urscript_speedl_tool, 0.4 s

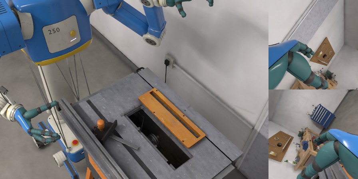R -257 816 606, 98 -12 14, 17 23 -96, 96, tips 15 -12 123, 21 106 124, 4 106 125. L 219 588 916, 33 1 -94, -90 32 -31, 85, tips 15 4 124, 21 -96 126, 4 -97 125. Camera 1119, 1 74 67, 100 -1 0

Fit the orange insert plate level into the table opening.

speedl(in_tool([0.000, 0.000, 0.000, 0.00, 0.00, 0.00]), a=5) # right
rq_move(0) # right
set_thumb([0.000, 0.000, 0.000]) # right
set_index([0.000, 0.000, 0.000]) # right
set_middle([0.000, 0.000, 0.000]) # right
speedl(in_tool([-0.008, 0.068, 0.047, -0.53, -0.36, 0.77]), a=5) # left
rq_move(86) # left
set_thumb([0.001, -0.033, 0.001]) # left
set_index([0.000, 0.017, 0.001]) # left
set_middle([0.000, 0.008, 0.000]) # left
